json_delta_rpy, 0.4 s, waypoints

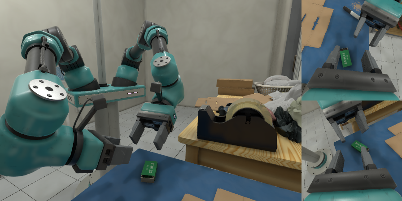R 767 -318 780, -1 92 -40, 100 0 -1, 48. L 777 -245 787, 30 -76 -57, -93 -37 0, 60. Camera 1101 -493 979, -76 62 -21, 63 77 -1

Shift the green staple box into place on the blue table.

{"right": {"position": {"x": 0.0, "y": -0.1, "z": 0.0}, "rotation": {"roll": -0.1, "pitch": -0.1, "yaw": -0.4}, "grip": 0.50}, "left": {"position": {"x": 6.7, "y": 3.2, "z": -17.8}, "rotation": {"roll": -0.1, "pitch": 0.0, "yaw": 15.6}}}
